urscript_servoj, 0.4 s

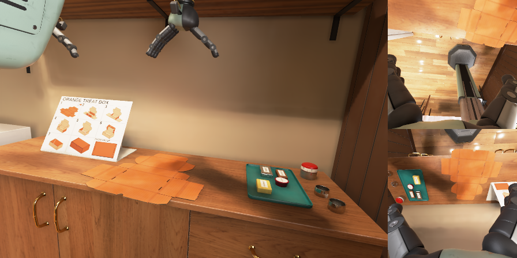R joints 140 28 -128 101 -72 40 65, 525 -181 440, 0 -1 -100, 0 100 -1, 126, tips 0 -103 125, 23 101 129, 0 101 129, -23 101 129. L joints 144 41 -125 123 -73 35 -105, 433 226 414, 0 -1 -100, 0 -100 1, 126, tips 0 102 125, 23 -101 129, 0 -101 129, -23 -101 129. Torso joints 833. Base. Camera -116 -340 354, 96 16 -21, 18 -98 6
servoj([2.4387, 0.4801, -2.2321, 1.7545, -1.2518, 0.6983, 1.1294]) # right
rq_move(0) # right
set_thumb([0.000, -0.103, 0.125]) # right
set_index([0.023, 0.101, 0.129]) # right
set_middle([0.000, 0.101, 0.129]) # right
set_ring([-0.023, 0.101, 0.129]) # right
servoj([2.5152, 0.7220, -2.1738, 2.1488, -1.2718, 0.6043, -1.8348]) # left
rq_move(0) # left
set_thumb([0.000, 0.102, 0.125]) # left
set_index([0.023, -0.101, 0.129]) # left
set_middle([0.000, -0.101, 0.129]) # left
set_ring([-0.023, -0.101, 0.129]) # left
set_torso([0.833])
set_base([0.000, 0.000, 0.0000])

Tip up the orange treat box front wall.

servoj([2.4399, 0.4781, -2.2290, 1.7568, -1.2529, 0.6993, 1.1349]) # right
set_thumb([0.000, -0.102, 0.124]) # right
set_index([0.023, 0.102, 0.128]) # right
set_middle([0.000, 0.102, 0.128]) # right
set_ring([-0.023, 0.102, 0.128]) # right
servoj([2.5187, 0.7282, -2.1753, 2.1535, -1.2738, 0.6036, -1.8373]) # left
set_thumb([0.000, 0.103, 0.124]) # left
set_index([0.023, -0.103, 0.128]) # left
set_middle([0.000, -0.103, 0.128]) # left
set_ring([-0.023, -0.103, 0.128]) # left
set_base([0.000, 0.006, -0.0097])
